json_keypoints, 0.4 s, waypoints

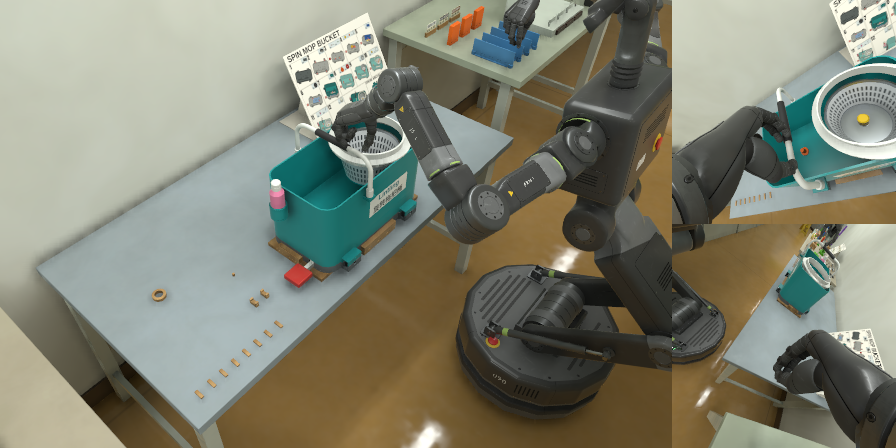R 453 -323 986, 0 -1 -100, 6 100 -1, 0, tips 16 43 124, 24 52 125, 6 49 125, -10 42 60, -21 40 55. L 451 480 1044, 1 1 -100, -99 -17 -1, 36, tips 15 -21 124, 24 -73 125, 6 -72 125, -10 -40 66, -22 -39 59. Base. Camera -223 1315 1848, 47 -53 -71, -75 -66 0
{"right": {"points": [453.5, -322.0, 1106.1, 452.8, -332.6, 986.2, 454.0, -312.7, 986.1], "thumb": [16.2, 42.5, 123.7], "index": [23.8, 51.6, 125.4], "middle": [5.9, 49.0, 124.8], "ring": [-9.6, 41.6, 60.0], "little": [-21.3, 39.9, 54.8]}, "left": {"points": [450.7, 479.1, 1164.4, 423.7, 475.5, 1044.2, 479.1, 485.0, 1044.6], "thumb": [14.6, -21.4, 124.4], "index": [23.7, -72.7, 125.1], "middle": [5.9, -72.4, 125.4], "ring": [-9.8, -40.3, 65.6], "little": [-21.6, -39.4, 59.3]}, "base": [0.0, 0.0, 0.000]}

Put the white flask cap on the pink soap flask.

{"right": {"points": [453.3, -322.0, 1106.2, 452.7, -332.7, 986.2, 453.8, -312.7, 986.1], "thumb": [15.9, 45.4, 122.6], "index": [23.6, 49.3, 124.5], "middle": [5.9, 48.6, 124.6], "ring": [-9.7, 41.9, 59.9], "little": [-20.9, 39.9, 55.0]}, "left": {"points": [429.8, 447.5, 1110.6, 402.3, 444.3, 990.5, 458.4, 449.8, 990.7], "thumb": [14.8, -20.7, 124.5], "index": [23.7, -72.5, 125.5], "middle": [5.9, -72.6, 125.4], "ring": [-9.9, -40.2, 65.3], "little": [-21.3, -39.4, 58.7]}}
